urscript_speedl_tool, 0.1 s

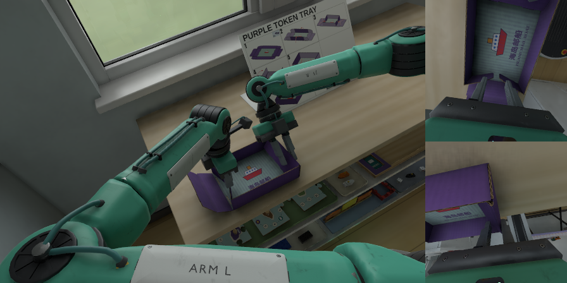R 107 585 457, 28 73 -63, 92 0 40, 22. L -71 574 411, 1 100 1, 40 1 -92, 41. Base. Camera 633, -13 72 68, 98 18 0

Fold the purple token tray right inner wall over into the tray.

speedl(in_tool([0.026, 0.015, 0.009, -0.02, -0.02, 0.01]), a=5) # right
rq_move(213) # right
speedl(in_tool([0.000, 0.000, 0.000, 0.00, 0.00, 0.00]), a=5) # left
rq_move(155) # left
set_base([0.000, 0.000, 0.00])
